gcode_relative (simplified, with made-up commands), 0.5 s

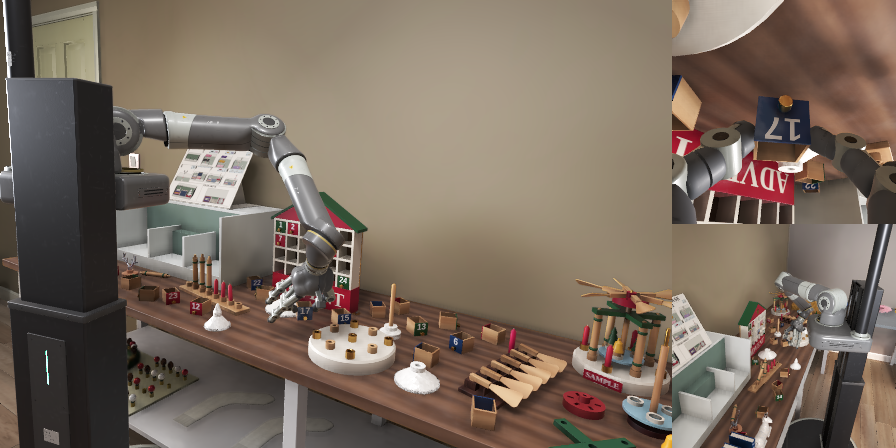R 256 -462 79, 47 32 -82, -56 83 0, 37, tips 0 -33 175, 30 97 175, 0 27 177, -30 97 175. Base. Camera -847 -867 517, 95 28 -16, 29 -96 5

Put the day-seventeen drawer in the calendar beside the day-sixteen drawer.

G91 G1 X38.7 Y10.4 Z50.5 A-0.5 B0.1 C-18.1 S22.0
M100 (index) 0.0 -2.2 1.0
M100 (ring) 0.0 -1.4 1.0
